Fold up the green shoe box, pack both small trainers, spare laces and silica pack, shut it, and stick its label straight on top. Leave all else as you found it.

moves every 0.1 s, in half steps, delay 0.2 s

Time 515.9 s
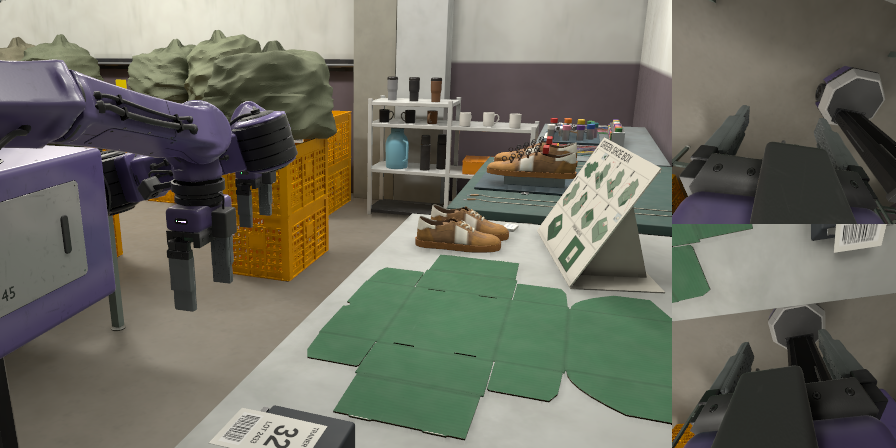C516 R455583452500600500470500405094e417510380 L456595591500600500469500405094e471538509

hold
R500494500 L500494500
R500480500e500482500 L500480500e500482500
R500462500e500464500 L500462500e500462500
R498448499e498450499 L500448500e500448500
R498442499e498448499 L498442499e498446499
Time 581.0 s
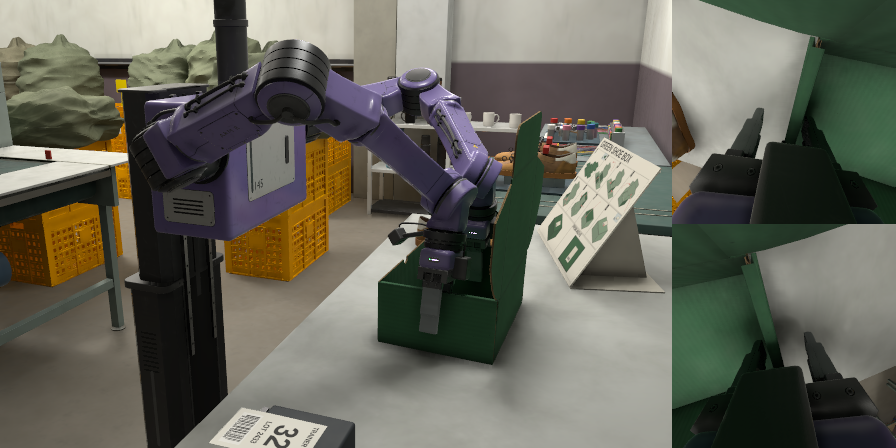C516 R541610487489597479458476412056e486511464 L575611555511597521458524412056e549526618

R496406484501496502500e460458490 L514418525
R493404471501486502500e451462479 L527428552498498501509
R490408470505466502497e446476468 L534452579494496502500e485494581
R492416475508446503500e450490460 L535478598493492503509e484510595
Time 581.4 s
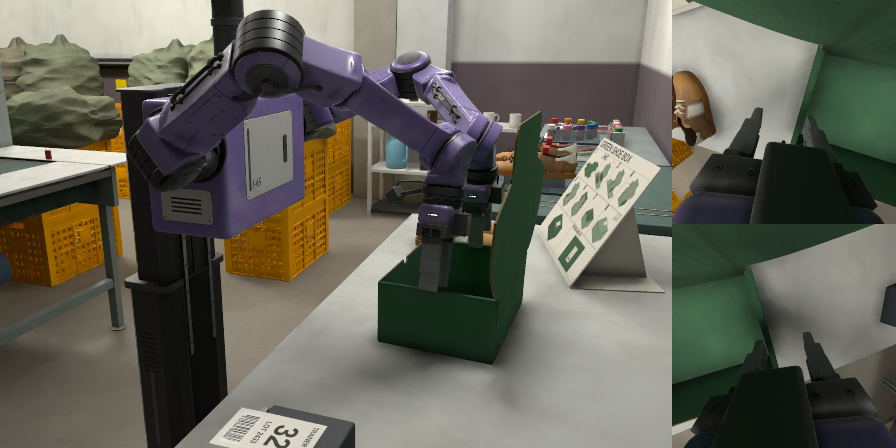C516 R540592485490597479459476412053e479502464 L576594558511597522458525413068e546517622

R499424481510432504497e456502459 L526500608493490503500e480522601
R503426481511428506500e462506464 L516508610491490504510e471524604
R506428483511428506497e468510468 L500514612491490504500e461530608
R504426483510428504500e472512472 L487514613491492504507e453536609
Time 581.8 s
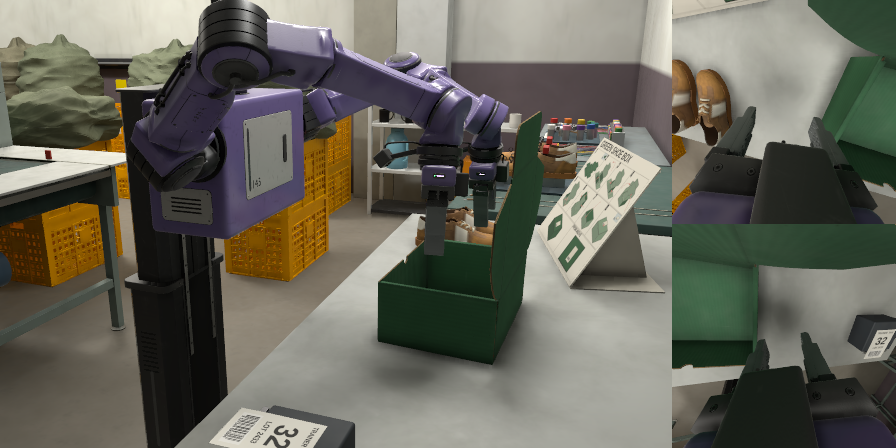C516 R539576481495598481493481402047e469499457 L581589576509598517462519409087e543517639

R504426483512428504497e477512475 L478514612491490504500
R506428483512428504500e484512481 L475516611491490504500
R517434478513428506500e497514488 L473518610493490505500
R529442476510428504500e513518495 L475518609493492505500
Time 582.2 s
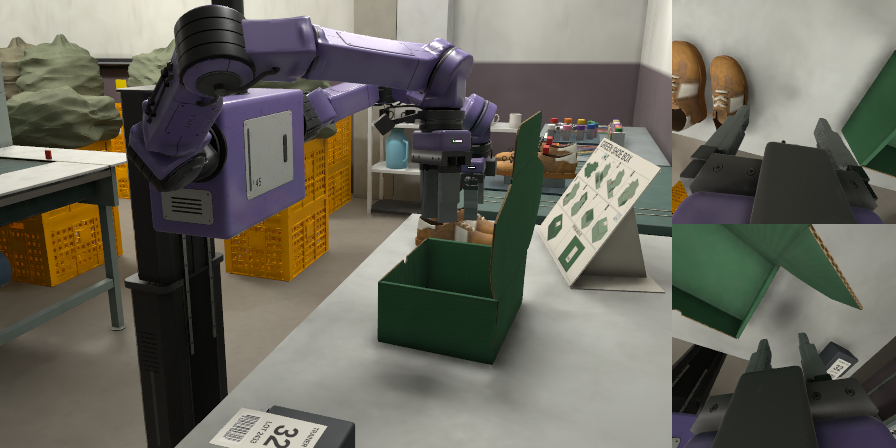C516 R540561477500599488539489409041e464501451 L579591597506599510467512406094e534524660

R545458471510430504500e530524501 L475518611491492506500
R558474468510432504500 L475516611491490504500
R574494464510442503500 L474516612493490503500
R580506464507456501500 L475516605493490503500
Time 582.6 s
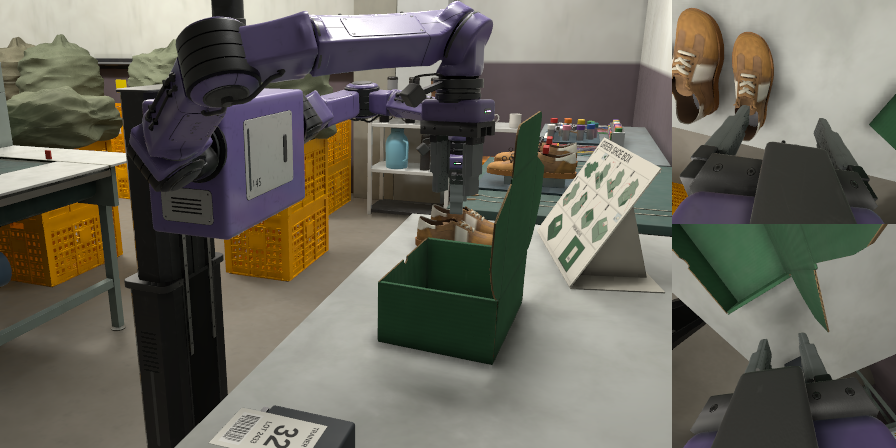C516 R546551472501600496576497435041e465504449 L574595618503600504472505404094e519535676

R558510473503476501500 L483512571
hold
L499500507
hold
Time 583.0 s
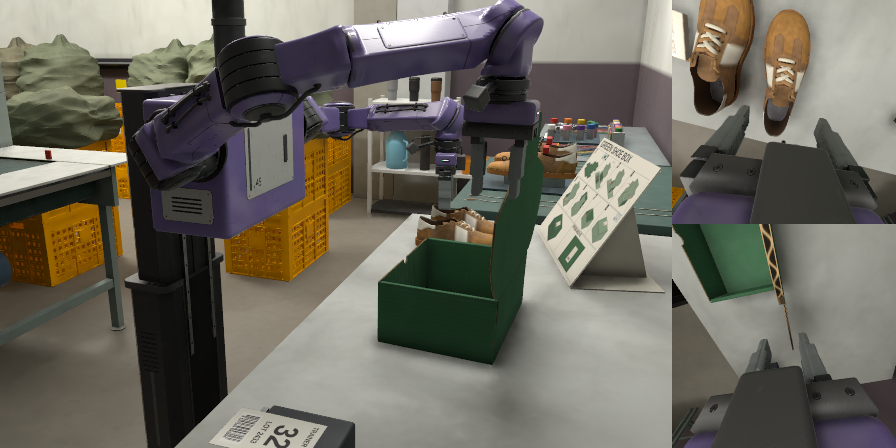C516 R558551467499600500590501457041e476510454 L570597634501600499477500403094e503549685

R499500498
hold
hold
L501500502
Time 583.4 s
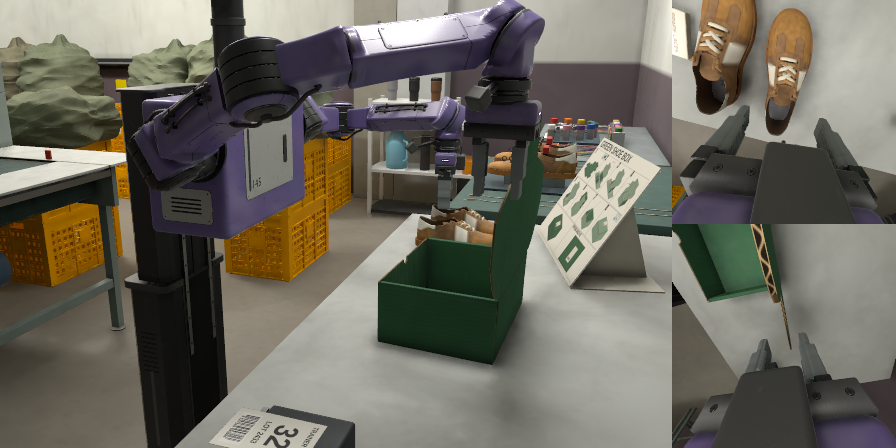C516 R558551466499600500590501457041e477510454 L570597635501600500477500403094e502549685

L501498502
L501498502
hold
hold
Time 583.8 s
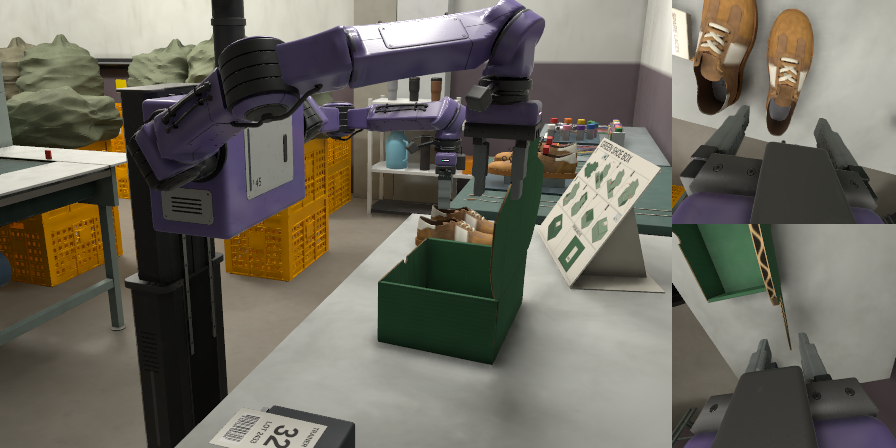C516 R558551467499600500590500457041e477510454 L570597635501600500477501403094e502549685

L500538500
L500574500
L499600503500498500500
L501598504
L501572502
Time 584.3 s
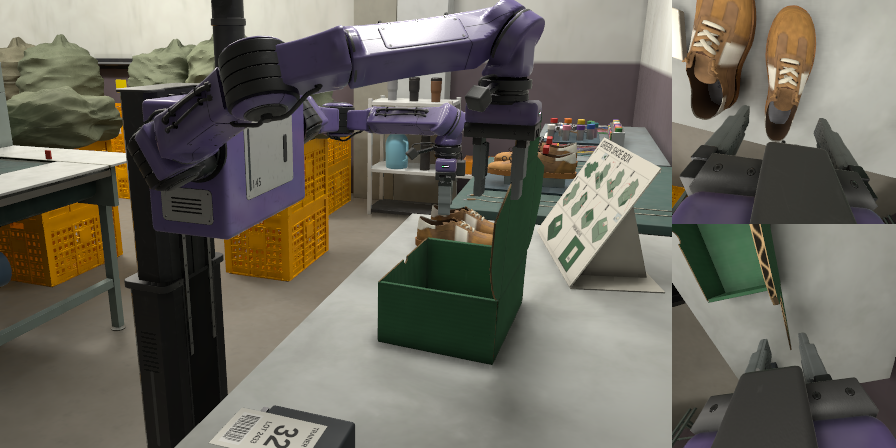C516 R558551467499600500590500457041e477510454 L570603635501600500478500403094e502550685

R500500500 L498544501500500500460
L497518499500500500460
L500506500500500500470
hold
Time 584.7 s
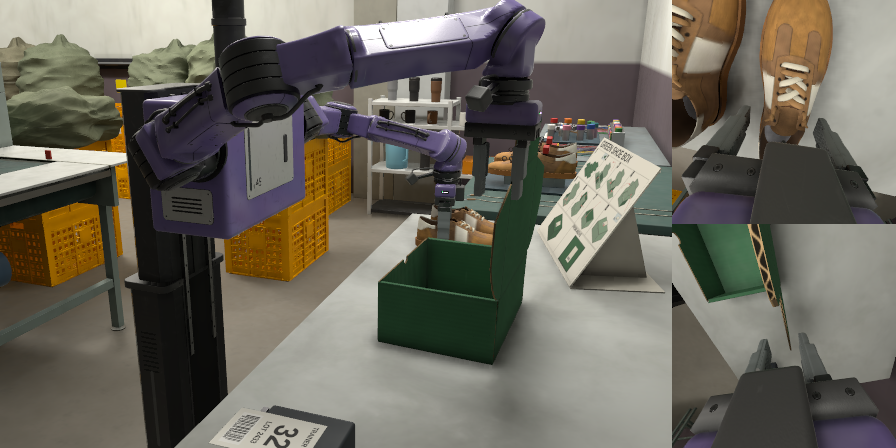C516 R558551467499600500590500457041e477510454 L570617636500600500478500402077e503549685

L500500500
L500490500
L500472500
L499432498
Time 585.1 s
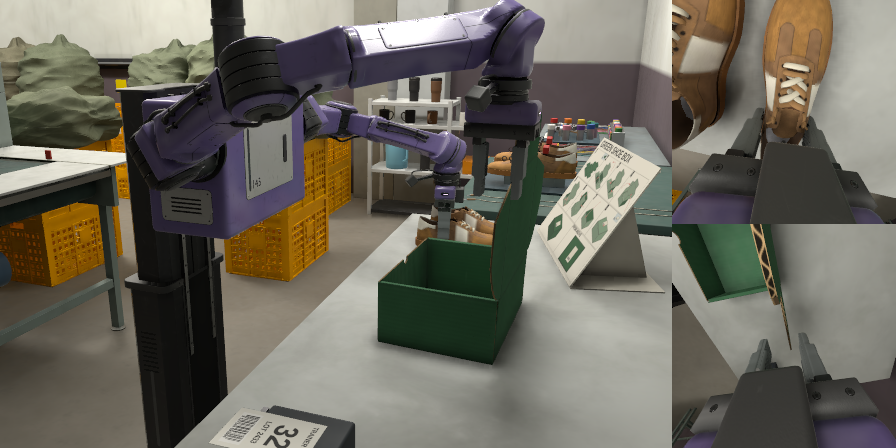C516 R558551467499600500590500457041e477510454 L570618636501600501478501402055e503549684

L499396498499502498492
L501378493499516498500
L504382488500532500500
L512400470503554501500
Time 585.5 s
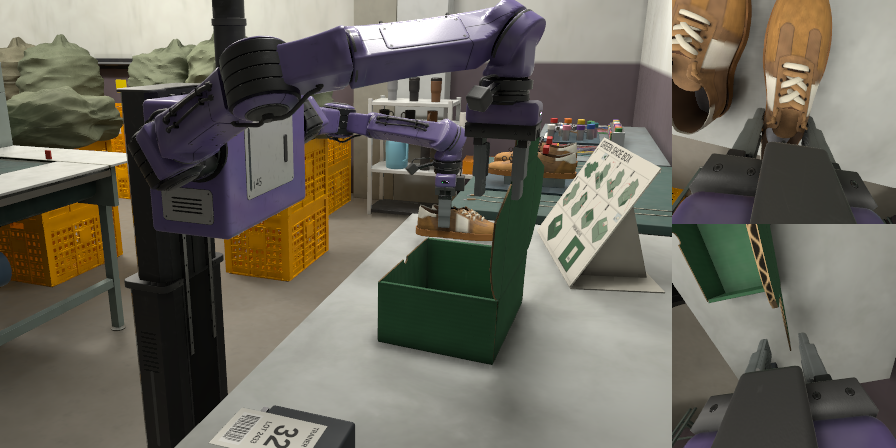C516 R558552467499600500590501457041e477510455 L570607635501600500478500402054e502550685

L517420450503568501500
L526442429500576500500
L529462417499578498500
L531480410499580498500
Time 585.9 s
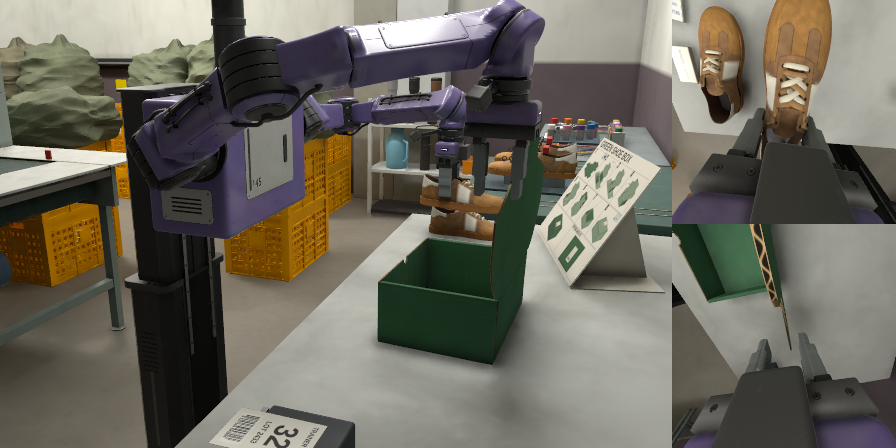C516 R558551467499600500590500457041e477510454 L572588631500600501450501413054e508545683

L532492408499580498500
L533498405500578500500
L531500404499578498500
L528500403499580498500
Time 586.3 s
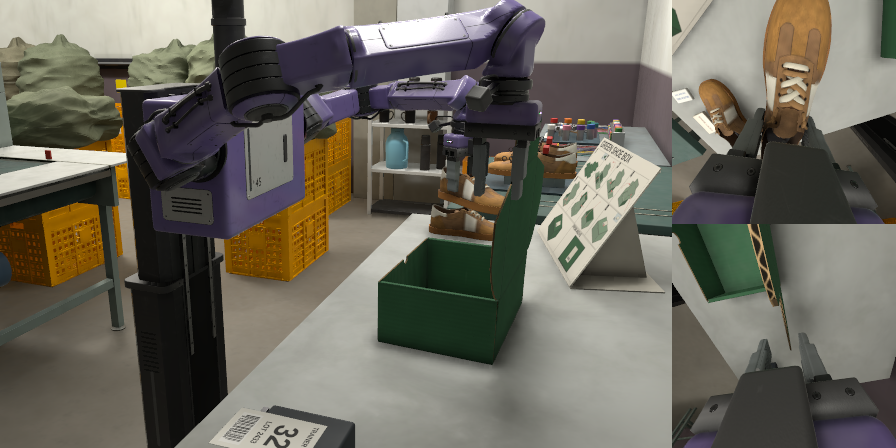C516 R558551467499600500590500457041e477510454 L578583615500600501414500449053e520533675

L522500403499580498500e557480432
L515500402497578499500
L505500399497576499500
L497500391497562499500
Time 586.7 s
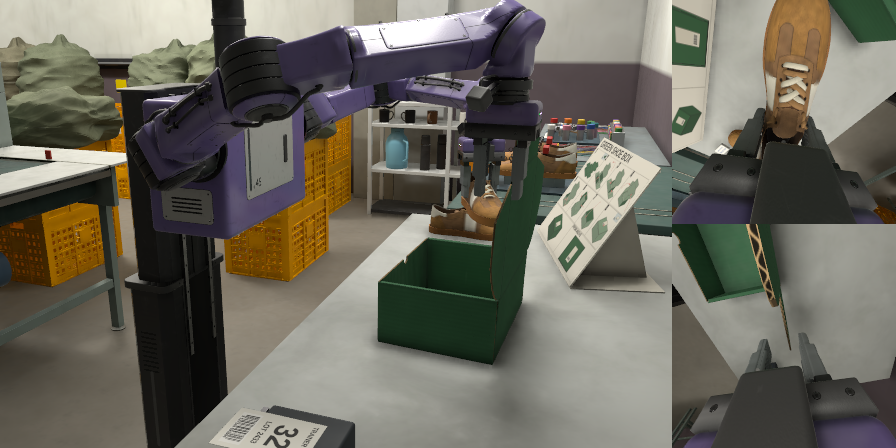C516 R558552467499600500590500457041e477510454 L583584597500600501400500499053e532525663

L489502386500544500500
L482504378500524500500e540488411
L476504374e534490407
L470504372e528490403
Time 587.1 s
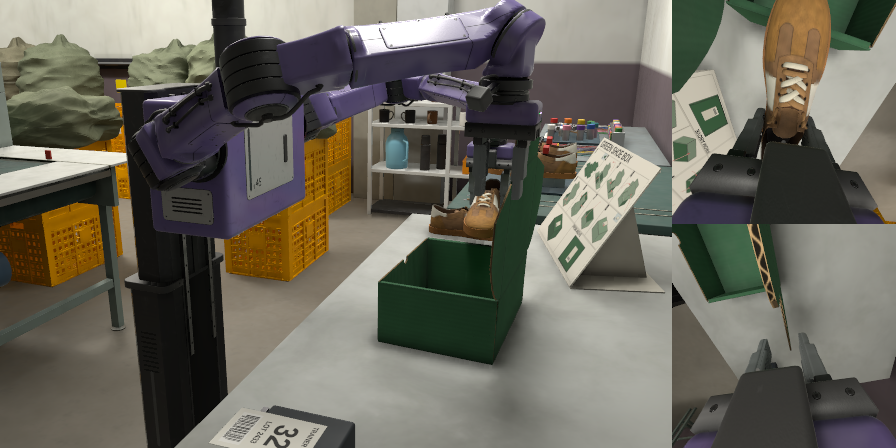C516 R558551467499600500590500457041e477510455 L583584577500600501408500539053e540522649

L470502372e522492399
L470502372
L470504372
L470504372
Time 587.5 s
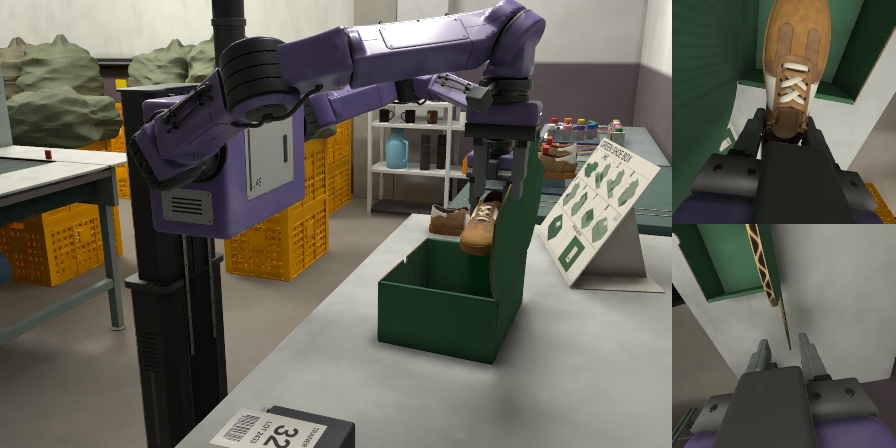C516 R558552467499600500590501457041e477510455 L578585553500600501410500543053e546520630

L474504381e496508392
L483502419
L491500462
hold
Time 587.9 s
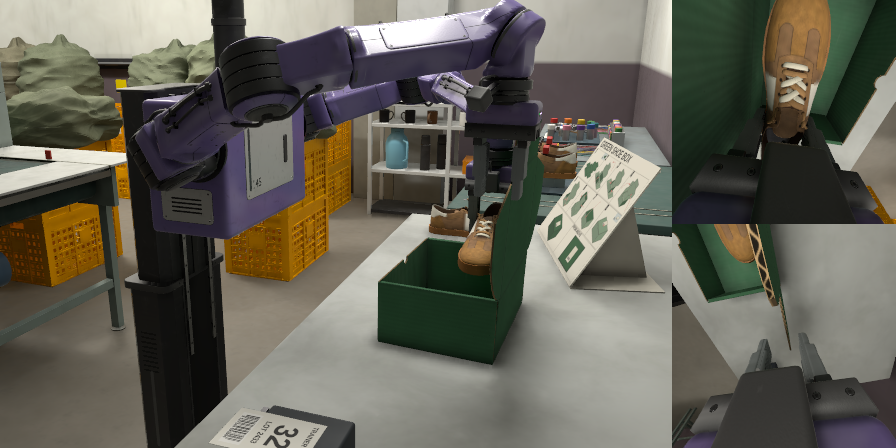C516 R558552467499600500590500457041e477510454 L573586530500600501410500543053e547520608

hold
hold
hold
hold
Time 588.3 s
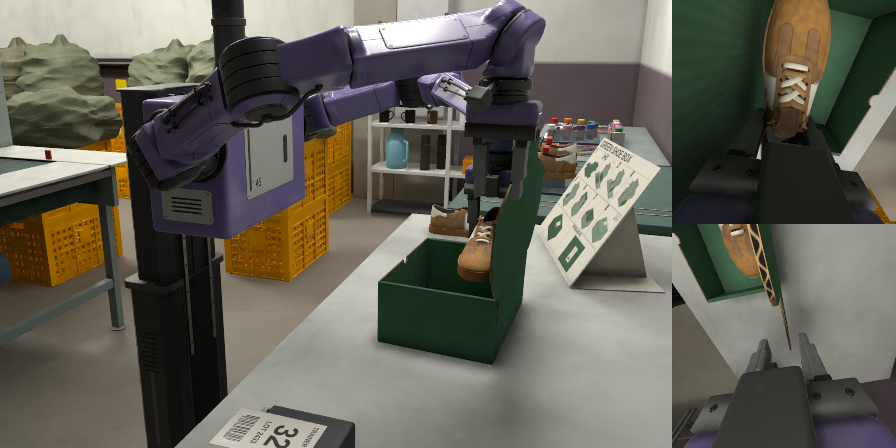C516 R558551467499600500590500457041e477510454 L572586525500600500410500543053e546520604

L499498498
hold
hold
hold
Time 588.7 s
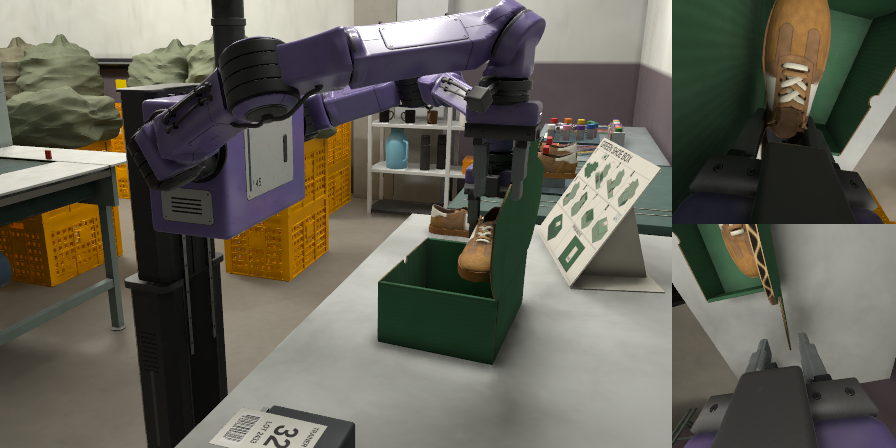C516 R558552466499600500590501457041e477510454 L572586525500600501410500543053e546520604

L500538500
L501576504
L500604506e513552501
L502606506e513558499
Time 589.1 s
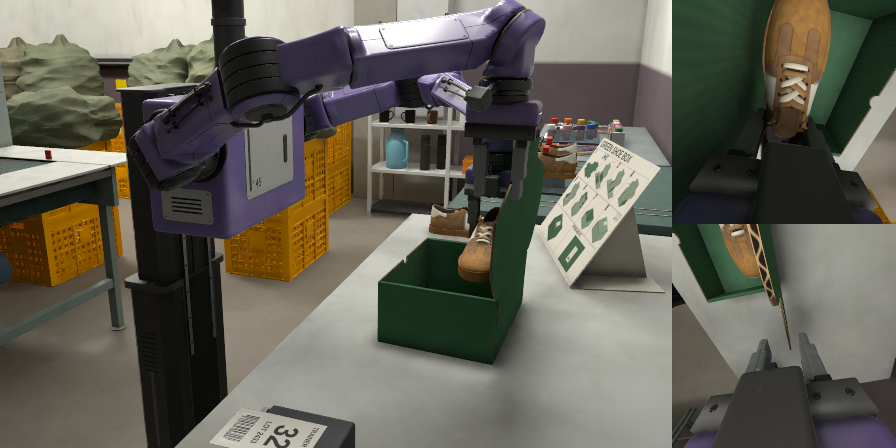C516 R558552467499600500590500457041e477510454 L572587525501600500410500543053e546521604

L502606506
L502600506
L501570504
L501538502
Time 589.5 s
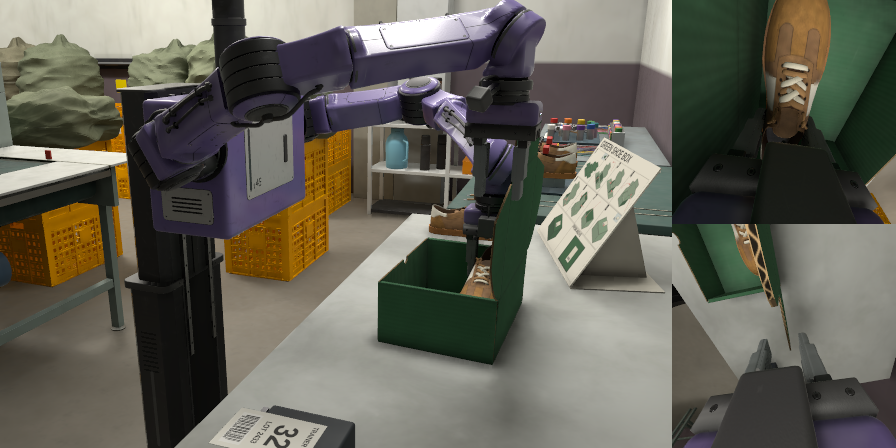C516 R559552467499600500590501457041e477510454 L572607526500600501410500543053e549531603

L500512500
L498506501500500500515
hold
hold
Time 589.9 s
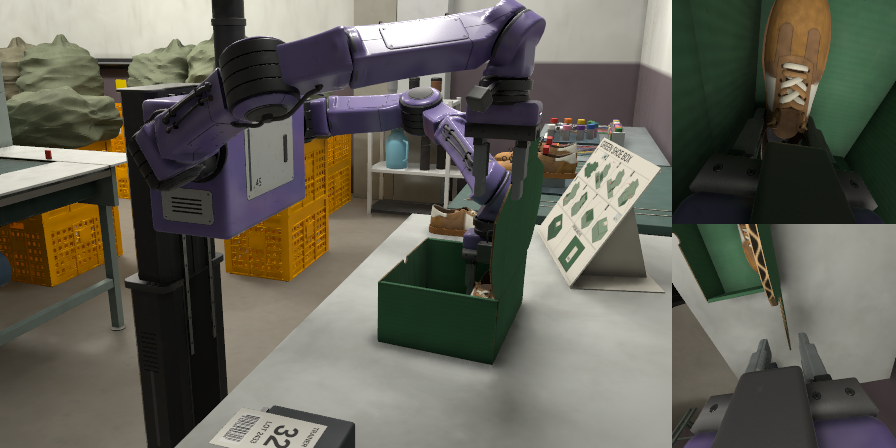C516 R558552467499600500590501457041e477510454 L573617526500600500410500543053e549535602

hold
L501492502
L501458502
L500418500e498464516
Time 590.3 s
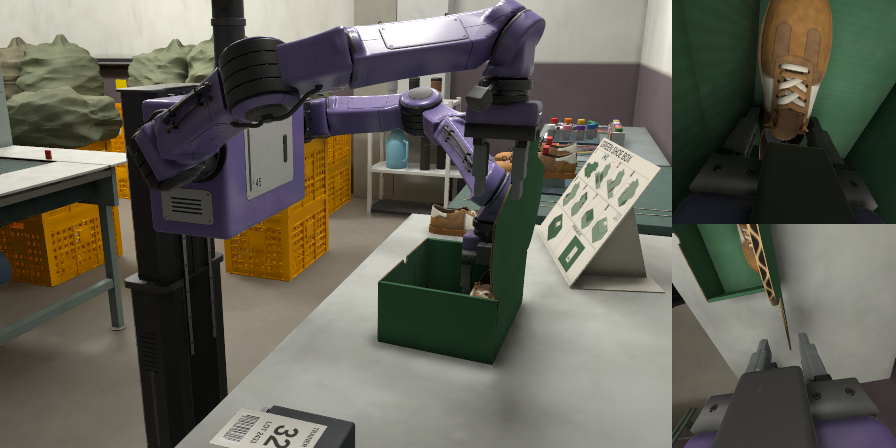C516 R558552467499600500590501457041e477510454 L572618526500600500410500543068e549536602

L497392499
L499388503500500500500
L500390517500496500500
L502400538500490500503e493448542
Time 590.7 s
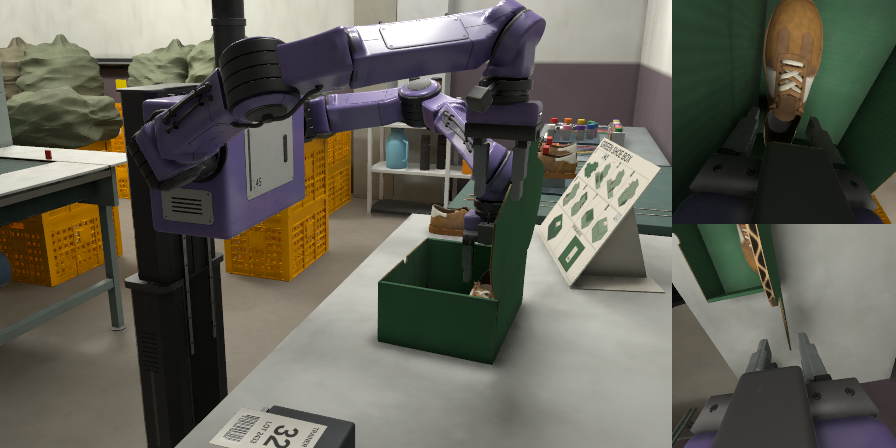C516 R558552467499600500590501457041e477510455 L572605526501600500410500543068e549530604

L505432571500478500500e495460573
L506464601500466500503e495472595
L509488619501460502500e490480610
L509498626501458502504e484488612
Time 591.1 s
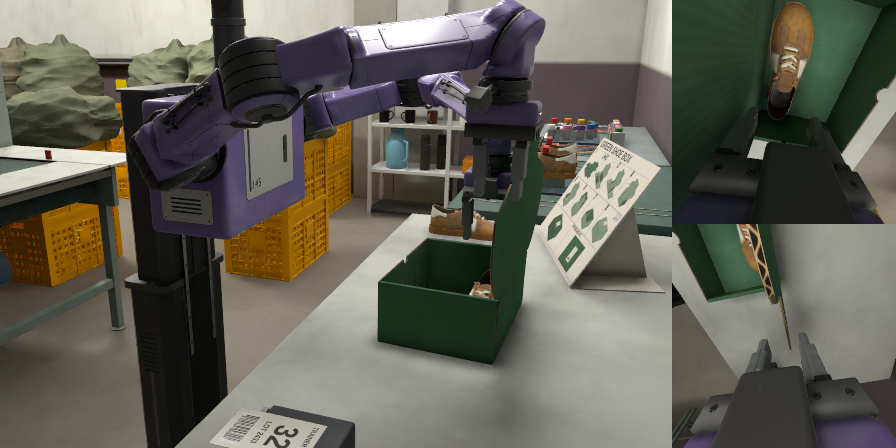C516 R558552466499600500590501457041e477510455 L573587532501600500407501537071e547520612

L509502626501460502500e478494608
L507502624501460502504e472500608
L508502624501458502500e466506604
L507502626501458502504e461514602
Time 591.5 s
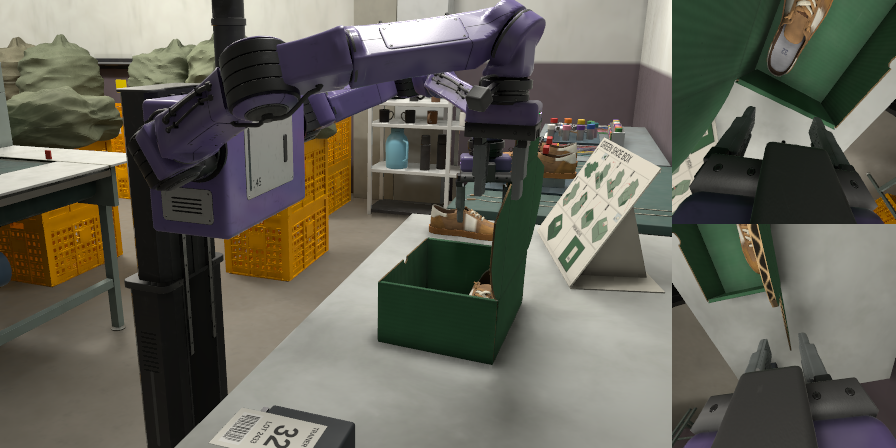C516 R558552467499600500590501457041e477510454 L574585555501600499401501512078e544517633

L510504627503458501500
L509502626503458501504
L509502626502458499500
L507502624500460500504
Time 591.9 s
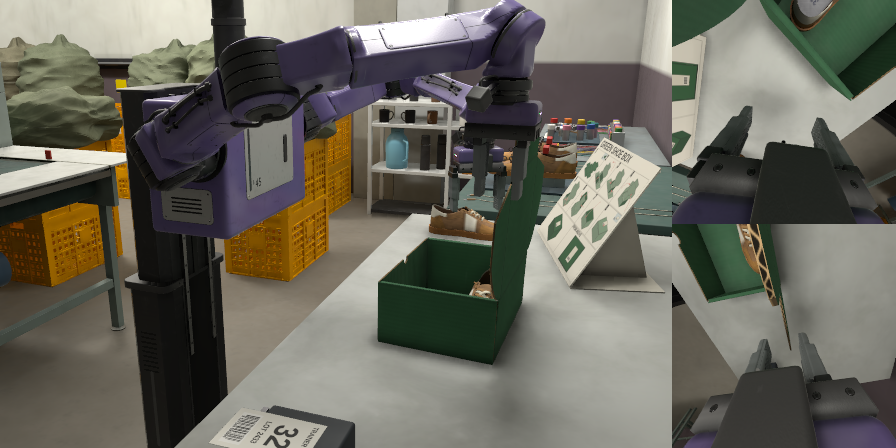C516 R558552467499600500590501457041e477510454 L576585578501600499401501485086e537519652

L507502626501460502500e439548580
L509502626501460502500e440556571
L510502627503458501500
L509504626503458501500
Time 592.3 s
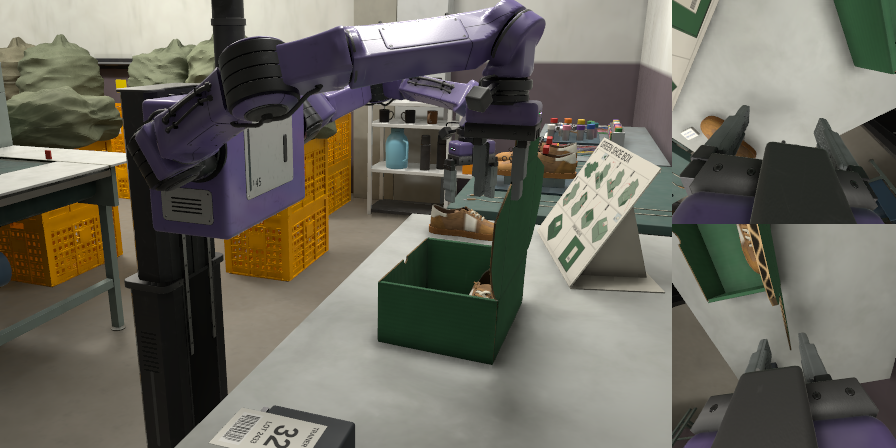C516 R558552467499600500590501457041e477510454 L578585601501600499408501460094e526525668

L509502626503458501500
L509502626503458501500
L507502626503458501500
L507504626502458499500
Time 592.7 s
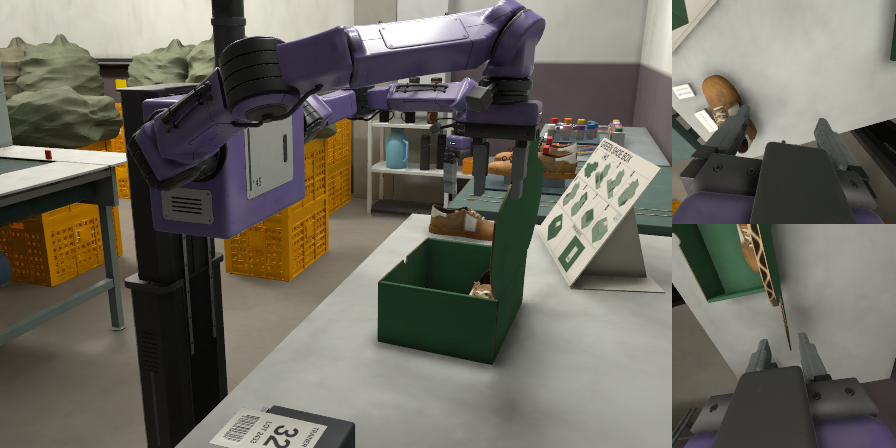C516 R558552467499600500590501457041e477510454 L579585624501600499422500438094e515536679

L509508626502458499500
L510516621503460501500
L506548597501462502500
L504574565501468502500
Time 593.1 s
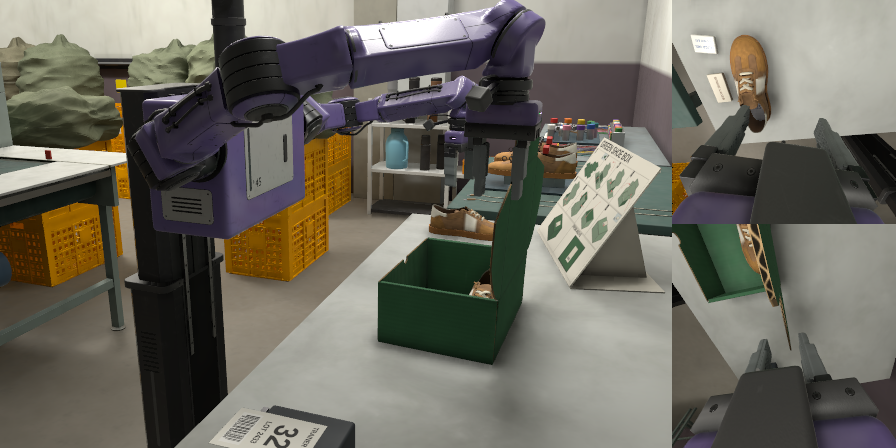C516 R558552467499600500590501457041e477510454 L581585647501600499441500419094e506547684

L503566533502480499500
hold
L499506503502498499500
hold
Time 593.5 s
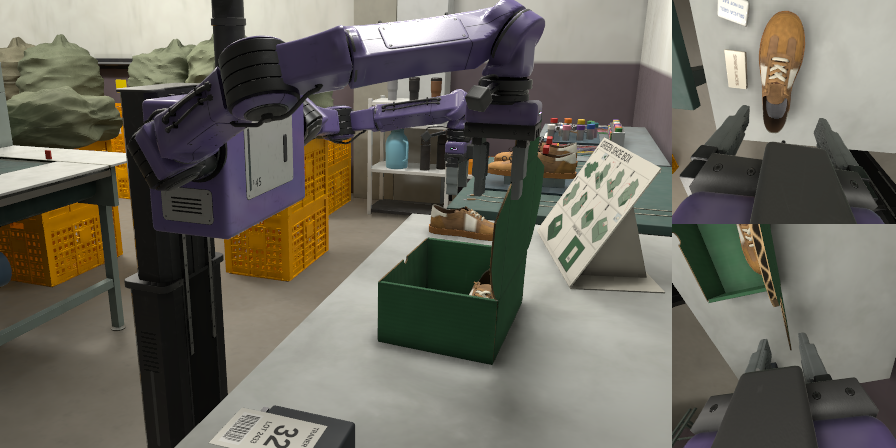C516 R558551467499600500590500457041e477510454 L582596661500600499459500409094e502552685

hold
L501538504500496500500
L502576506500494500500
L501602508500494500500
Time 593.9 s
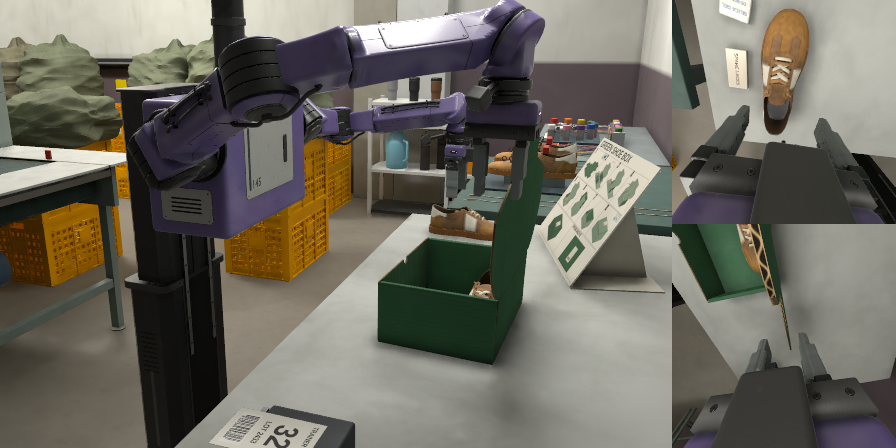C516 R558552467499600500590500457041e477510454 L582596661501600500459500409094e502553685

L501596508500496500500
L501572504
L501542502499498498460
L500518500499498498460
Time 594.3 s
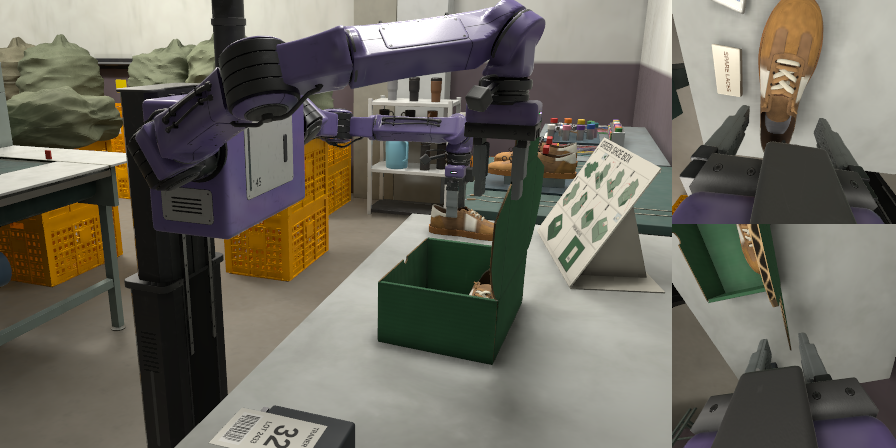C516 R558552467499600500590500457041e477510454 L582612663500600500463500407094e501554685

L498506501500500500460
L499502498500500500486
L499500498
L499490498
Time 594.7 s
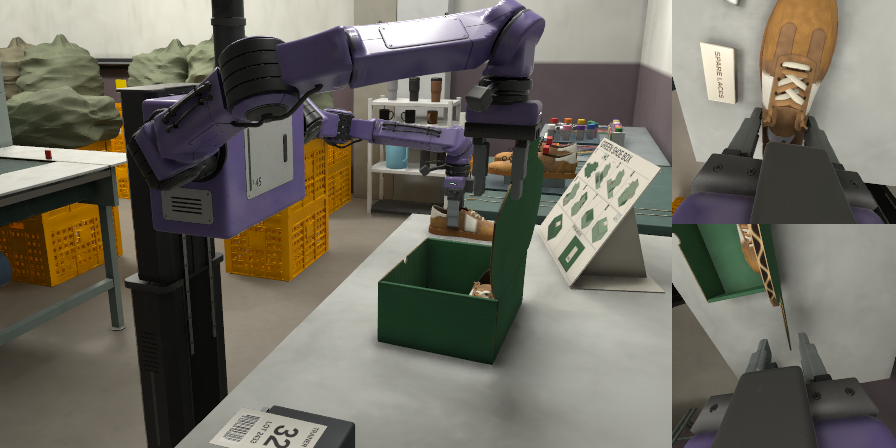C516 R558551467499600500590500457041e477510454 L583618663501600500464500407059e501554685

L500472500
L500434500
L499400498500502500492
L500380494500510500500
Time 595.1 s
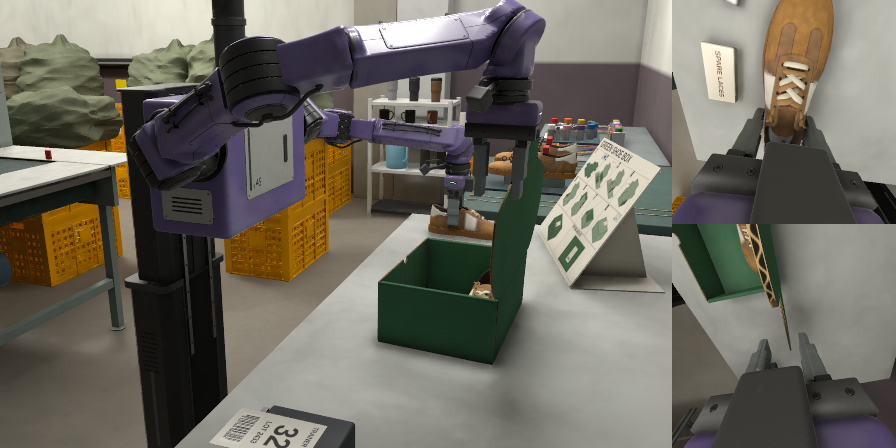C516 R559552467499600500590501457041e477510454 L582616663500600500464500407054e501554685

L500378485500522500500
L503390458500540500500
L505410431500556500500
L506440403502564499500
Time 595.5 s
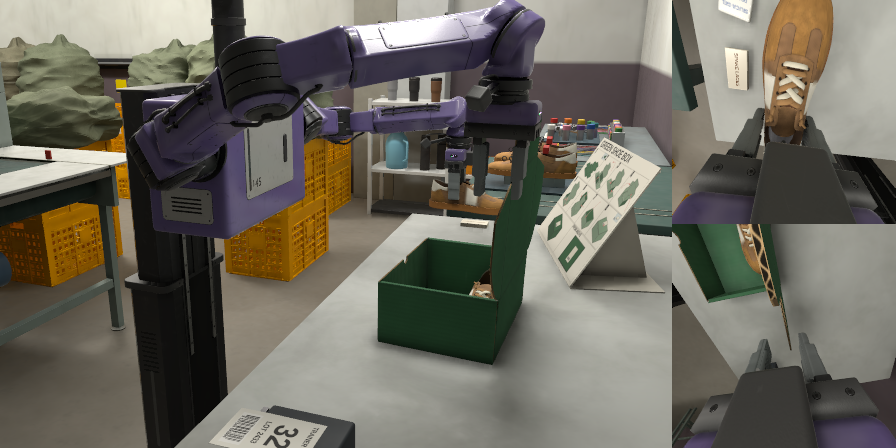C516 R558551467499600500590501457041e477510454 L582594661501600500455500411054e503550685

L507466387502566499500
L506486379500564500500
L508494379498564501500
L507498377498564501500
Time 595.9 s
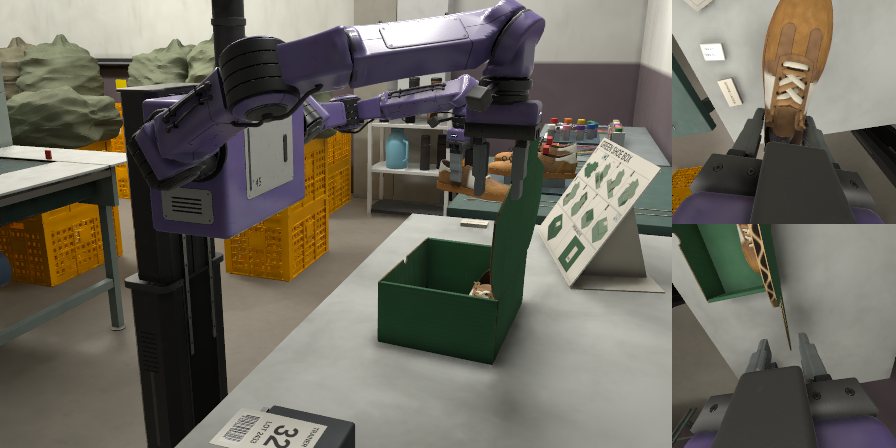C516 R558552467499600500590500457041e477510454 L583584646501600501427501432054e509543682

L509498376499566498500
L507500377499566498500
L507500377497566499500
L501500377497564499500
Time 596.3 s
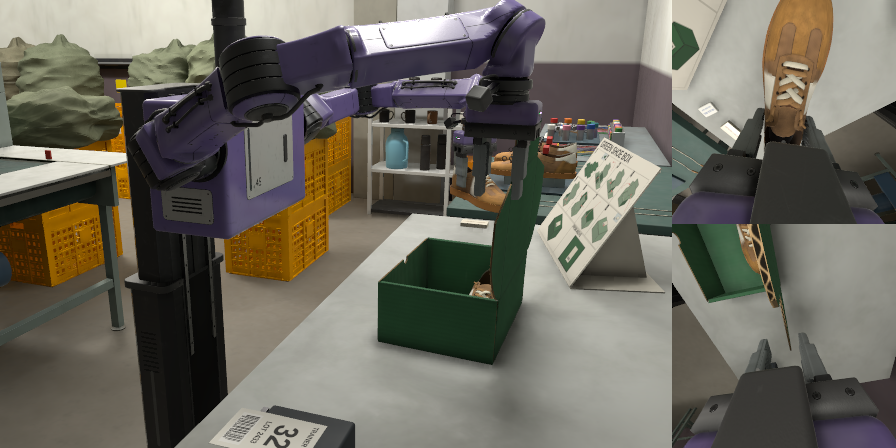C516 R558551467499600500590500457041e477510454 L585583623500600501405500468054e520532675

L496500377497564499500
L483500377497564499500
L472500380498562501500
L458500383500548500500e537482436
